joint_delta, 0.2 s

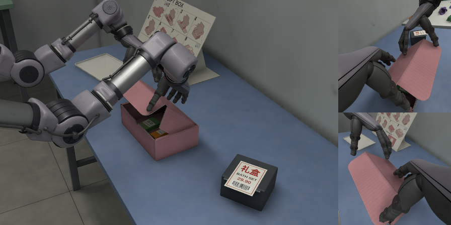R joints 49 -12 69 25 -99 -7, 628 -48 171, -36 30 -89, 82 55 -15, 96, tips 15 -12 123, 26 103 125, 5 107 126, -16 106 122, -40 102 103. L joints 48 -4 73 36 -98 -16, 638 99 180, -26 -32 -91, -77 63 -1, 96, tips 15 12 123, 26 -105 124, 5 -106 125, -16 -106 122, -40 -101 104. Torso joints 418. Base. Camera 120 -956 802, 43 72 -54, 86 -51 0

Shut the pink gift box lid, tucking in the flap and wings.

R499500501501500500500t500501499i501503499m500500500r500500500l500500500 L532490451458485552500t500499501i500500500m500500500r500500500l500499500 B500500500
